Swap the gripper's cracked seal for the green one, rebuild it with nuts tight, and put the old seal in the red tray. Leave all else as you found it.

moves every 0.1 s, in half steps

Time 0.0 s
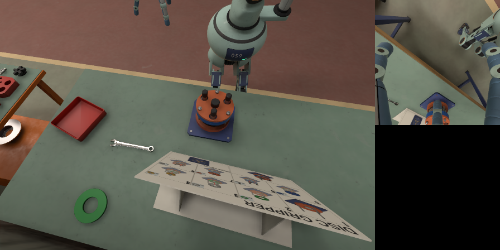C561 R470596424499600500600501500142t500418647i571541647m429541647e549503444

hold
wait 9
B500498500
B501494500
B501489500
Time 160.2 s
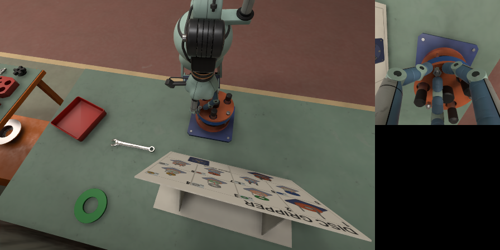C561 R509623330500600499559501581019t500483647i515509647m485509646e517516405

R500500500500602500500
R500500500500602500500
R501500498500604500500m497498501
R501500498500604500500
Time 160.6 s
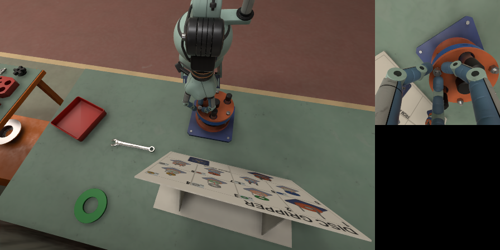C561 R509623330500600499598500518017t500483647i514506646m486509646e517516405

R502502501500604500500m498500501
R502500501500604500500i502503501
R500500500500606500500i501501500
R500500500500604500500
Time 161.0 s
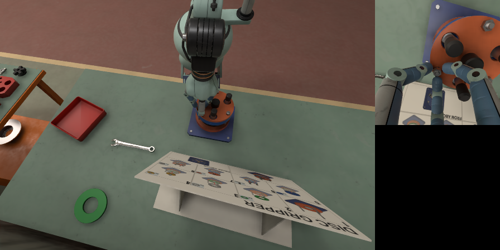C561 R509623330500600499582499443019t500483647i515509647m484509647e517516405

R500500500500602500500
R500500500501604498500
R500500500501604498500
R500500500500604500500
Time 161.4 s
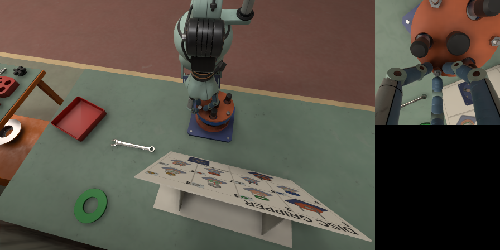C561 R509623330500600499518499402019t500483647i515509646m484509647e517516405

R500500500500602500500
R501500498500604500500
R501502498502604501500
R500502500500604500500i501501501
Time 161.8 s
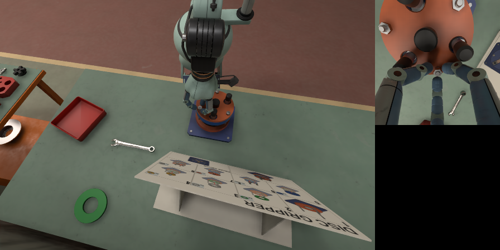C561 R509623330500600499444499417019t500483647i515509646m484509647e517516405

R500500500500604500500
R500498500500602500500
R500500500500596500500
R500502500500560500500
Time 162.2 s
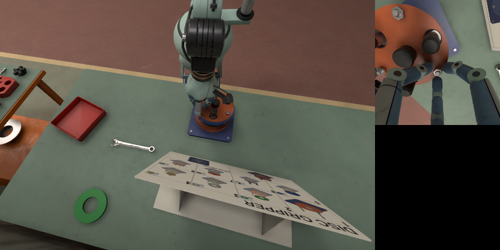C561 R509623330500600499402500478020t500483647i515509647m484509647e517516405

R500504500500522500500
R500506500
R500506500i500499500
hold
Rt500506500i495497500m505498500
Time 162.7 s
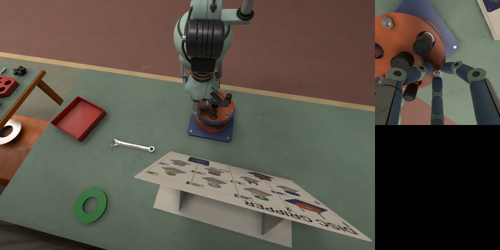C561 R509623330500600499401500488020t500483647i515509647m484508647e517516405

hold
Rt500506500i495497500m505498500
Rt500501500i495497500m505497500
Rt500502499i498499499m502499499
Rt500505498i494497497m506497497
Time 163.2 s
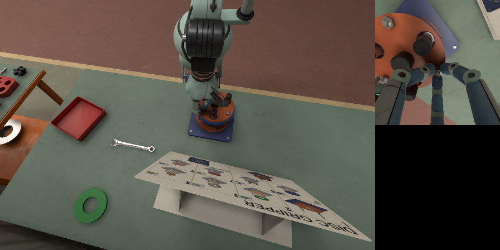C561 R509623330500600499401500488011t500487647i512506648m488506648e517516405

Rt500509495i491495494m509495494
Rt500511495i488493493m512494493
hold
Rt500509496
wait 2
R500504500500470500500
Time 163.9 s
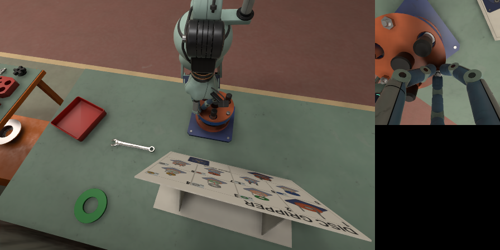C561 R509623330500600499401500488008t500489647i511507646m489506646e517516405

R500504500500442500500
R500504500500432500500
R499504502500434500500
R499506502500456500500i492490494m513497494
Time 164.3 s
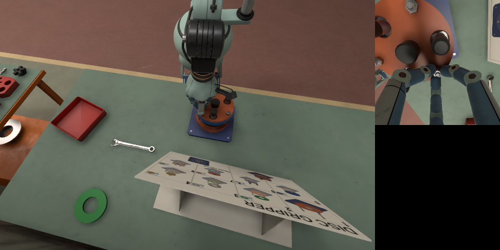C561 R510623329500600499416500446009t500489647i508509646m487503646e517516405

Ri493488494m514499494
hold
Ri494486494m515500494
Rt500507497i493492496m510498496
Rt500502499i498496499m504500499
Rt500499500i501501500m499501500
Rt500497500i503501500m497502500
Rt500495500i504502500m496503500
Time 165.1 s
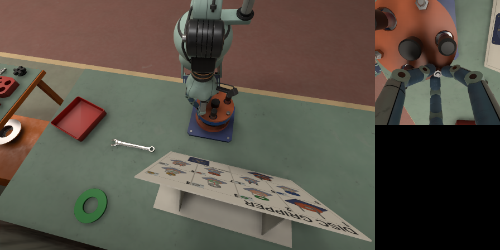C561 R510623330500600499420499440012t500487647i509511646m486503646e517516405

Rt500496500
Ri504502500
R500504500t500497501m497502501
Rt500497501i504502501m497502501
